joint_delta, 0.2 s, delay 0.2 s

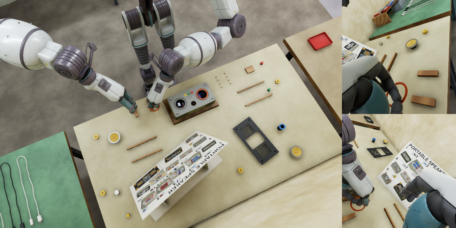R joints 41 93 -42 137 77 -47 16, 439 -315 272, -1 1 -100, 82 57 0, 119, tips 21 -14 152, 30 130 154, 6 130 155. L joints 37 19 -62 120 24 -78 22, 438 -159 71, 1 0 -100, -63 78 -1, 0, tips 24 -49 133, 28 -68 135, 9 -55 79. Torso joints 567. Base. Camera 861 -262 1185, -29 12 -95, 41 91 -1

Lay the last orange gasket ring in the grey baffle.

R500498500499499498500500t500500500i500500500m500500500 L483568570562484445583500t501494497i501507497m500499499 B500500500
